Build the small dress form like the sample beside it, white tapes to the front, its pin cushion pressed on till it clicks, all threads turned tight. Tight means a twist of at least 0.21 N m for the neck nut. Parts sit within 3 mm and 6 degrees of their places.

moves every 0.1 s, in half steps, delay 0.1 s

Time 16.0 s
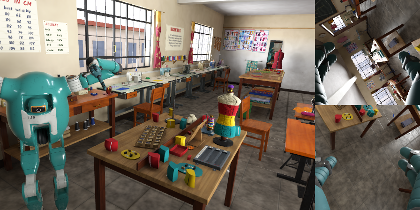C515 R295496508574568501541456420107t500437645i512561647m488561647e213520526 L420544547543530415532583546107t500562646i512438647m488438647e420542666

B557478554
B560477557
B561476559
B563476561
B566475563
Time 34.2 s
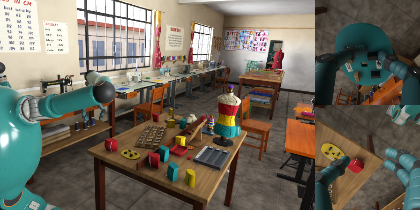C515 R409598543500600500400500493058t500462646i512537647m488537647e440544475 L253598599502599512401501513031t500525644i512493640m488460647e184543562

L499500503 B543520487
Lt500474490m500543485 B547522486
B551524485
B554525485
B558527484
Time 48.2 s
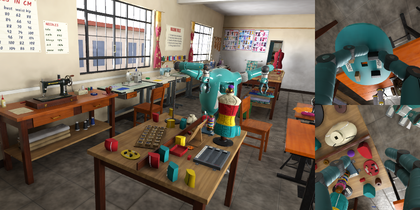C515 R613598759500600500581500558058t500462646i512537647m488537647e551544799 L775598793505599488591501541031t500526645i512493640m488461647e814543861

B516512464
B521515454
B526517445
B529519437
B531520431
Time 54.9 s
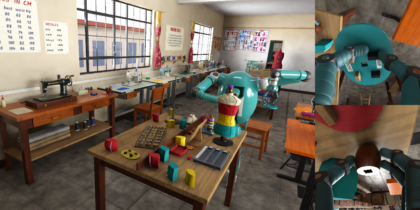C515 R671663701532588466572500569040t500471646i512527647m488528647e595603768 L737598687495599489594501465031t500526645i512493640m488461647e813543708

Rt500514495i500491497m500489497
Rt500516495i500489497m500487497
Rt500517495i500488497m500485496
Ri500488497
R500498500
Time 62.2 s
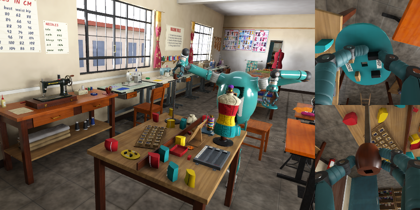C515 R542560741467589470568501427037t500473645i512526646m488528647e574545823 L737598687495599489594501465031t500526645i512493640m488461647e813543708

R500512500
R500510500
R500510500
R500510500
R500512500
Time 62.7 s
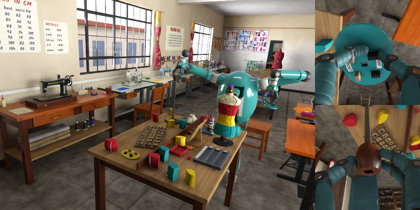C515 R542563742467589470568501427037t500473645i512526646m488528647e574546824 L737598687495599489594501465031t500526645i512493640m488461647e813543708

R500514500
R497512499
R497506499
hold
hold
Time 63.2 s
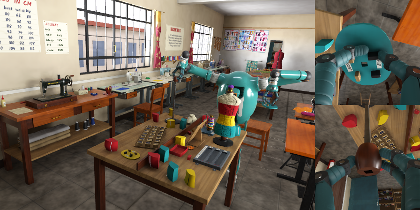C515 R542565742467589470568501427037t500473645i512526646m488528647e574547825 L737598687495599489594501465031t500526645i512493640m488461647e813543708

hold
R497512499
R497532499
R497550499
R496564498
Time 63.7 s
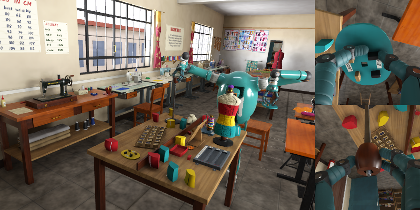C515 R542570742467589470568501427037t500473645i512526646m488528647e574547826 L737598687495599489594501465031t500526645i512493640m488461647e813543708

R496570498
R497572499
R497570499
R497572499
R496574498
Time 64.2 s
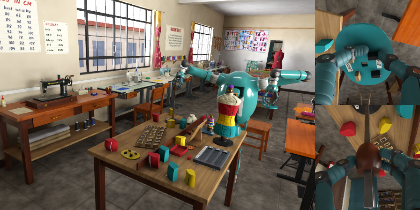C515 R542587742467589470568501427037t500473645i512526646m488528647e573551831 L737598687495599489594501465031t500526645i512493640m488461647e813543708

R497572499
R500572500
R500572500
R500572500
R500568500
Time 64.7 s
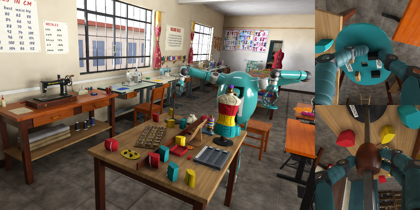C515 R543607742467589470568501427037t500473645i512526646m488528647e573556834 L737598687495599489594501465031t500526645i512493640m488461647e813543708

R500568500
R501570502
R501568502
R501568502
R500570500
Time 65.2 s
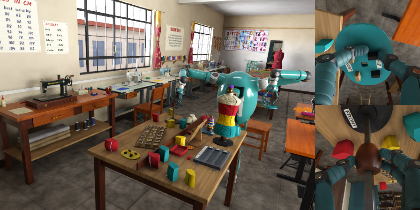C515 R543625742467589470568501427037t500473645i512526646m488528647e572561834 L737598687495599489594501465031t500526645i512493640m488461647e813543708

R500570500
R501568502
R501568502499498503500
R500568500
R500568500500500500500
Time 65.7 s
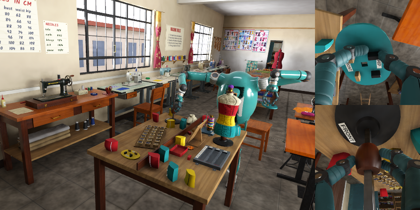C515 R543644743466589469569501427037t500473645i512526646m488528647e571569832 L737598687495599489594501465031t500526645i512493640m488461647e813543708

R500562500
R500552500
R500536500
hold
R501504502
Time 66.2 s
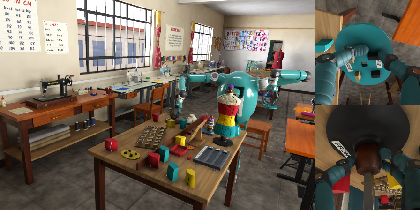C515 R543657743466589469568501427037t500473645i512526646m488528647e571577829 L737598687495599488594501465031t500526645i512493640m488461647e813543708

hold
hold
R500500500500500500500
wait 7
Rt500512497i500491498m500490498
Rt500503499i500497499m500497499
Rt500499500i500501500m500501500
Rt500498500i500502500m500502500
Rt500497500i500503500m500503500
Rt500496500i500505500m500504500
Rt500494500i500506500m500506500
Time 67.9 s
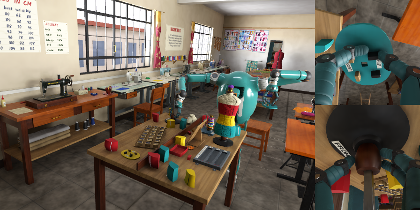C515 R543657743466589469568501427043t500470645i512529646m488531647e571577829 L737598687495599489594501465031t500526645i512493640m488461647e813543708

Rm500504500
hold
hold
R501496502
R507484507
R517470515
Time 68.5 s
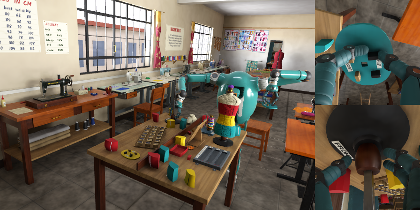C515 R543657743466589469568501427053t500464645i512534646m488535647e571577829 L737598687495599489594501465031t500526645i512493640m488461647e813543708

R530464528
R542458532502502499500t500495500i500506500m500505500
R553448516502510496500
R562440489503520493500
R570432460505528492500
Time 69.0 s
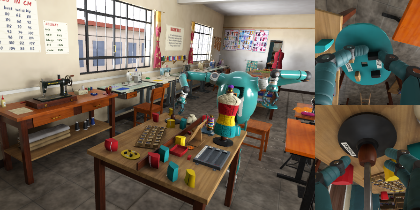C515 R552646748466589471566501425060t500461645i512538646m488538647e572569836 L737598687495599488594501465031t500526645i512493640m488461647e813543708

R576430444506532491500
R584436439506530491500
R594446442505526492500
R600456445504522495500e503508396
R603462449502518496500
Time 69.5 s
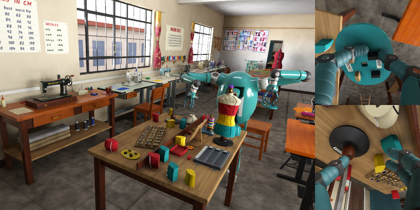C515 R574629735467593484544500410063t500460645i512540646m488539647e570572815 L737598687495599489594500465031t500526645i512493640m488461647e813543708

R605464449501516494500
R606470451501516494500e526490393
R606470451501516494500e535454395
R606470451501516494500e544434398
R605476449501516494500e553436402
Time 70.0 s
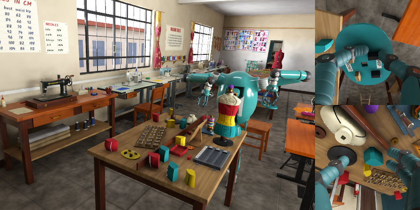C515 R603619722468594491529500404063t500460645i512540646m488539647e576568786 L737598687495599489594500465031t500526645i512493640m488461647e813543708

R606484447501516494500e562460404
R608494443500516493500e570484405
R604506440500516493500e577482413
R600520438500516496500e583492418
R598530438500516496500e586512426
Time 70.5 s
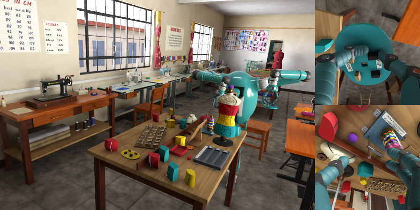C515 R632617707472596497514501401063t500460645i512540646m488539647e594558760 L737598687495599489594500465031t500526645i512493640m488461647e813543708

R594544435498516494500
R587554435498516494500
R582562436498514494500
R578562436498514494500
R571558440498514497500
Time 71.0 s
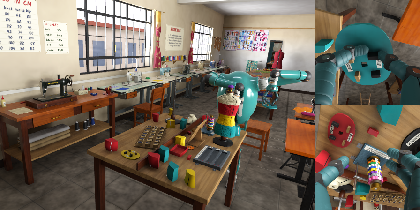C515 R657629689476597501499501400063t500460645i512540646m488539647e619566742 L737598687495599489594500465031t500526645i512493640m488461647e813543708

R562552448498512497500
R547542463498508497500
R529526474498504497500
R513512487
hold
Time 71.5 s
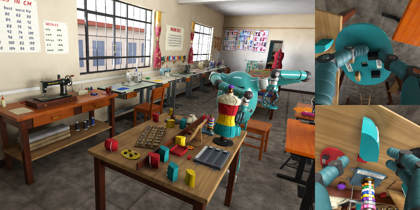C515 R672641678479598503489501401063t500460645i512540646m488539647e641574736 L737598687495599489594500465031t500526645i512493640m488461647e813543708

hold
R497504499
R496518498498502501500
R494532499
R493540500e498516501
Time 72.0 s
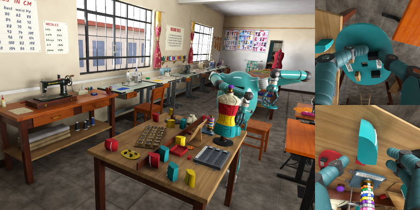C515 R672643677479598502488500401063t500460645i512540646m488539647e642576736 L737598687495599489594501465031t500526645i512493640m488461647e813543708

R490540499e497516502
R491538501e497518502
R493530500e499516503
R496518500e499510503
hold
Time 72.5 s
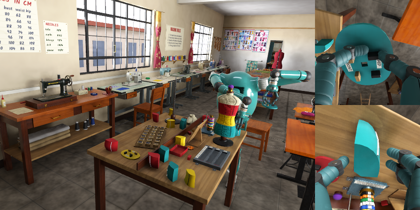C515 R670653677479598502488500401063t500460645i512540646m488539647e642580736 L737598687495599489594501465031t500526645i512493640m488461647e813543708

hold
Rt500504500i500496500m500496500
Rt500512500i500488500m500488500
Rt500512500m500488500
Rt500512500i500488500m500488500
Rt500504500i500497500m500497500
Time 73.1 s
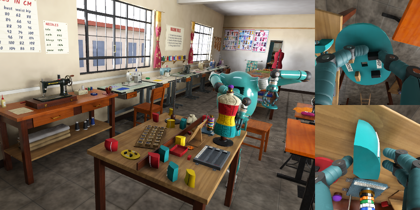C515 R670654677479598502488500401046t500469645i512531646m488531647e642581737 L737598687495599489594501465031t500526645i512493640m488461647e813543708

Rt500505499i500498500m500496499
Rt500511496i500494498m500491497
Rt500516495i500490497m500487496
hold
Rt500516495i500488497m500485496
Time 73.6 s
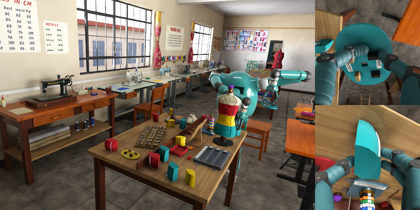C515 R670654677479598502488500401039t500472645i512527646m488529647e642581737 L737598687495599489594501465031t500526645i512493640m488461647e813543708

R500498500
R500486500
R500472500
R500458500
R500450500500502500500
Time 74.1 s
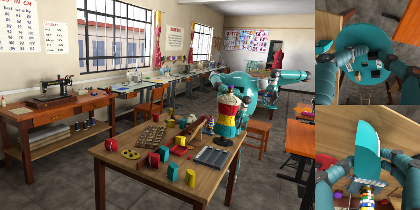C515 R670650677479598502488500401039t500472645i512527646m488529646e641579736 L737598687495599489594501465031t500526645i512493640m488461647e813543708

R501454502
R501470502
R500484500
hold
hold
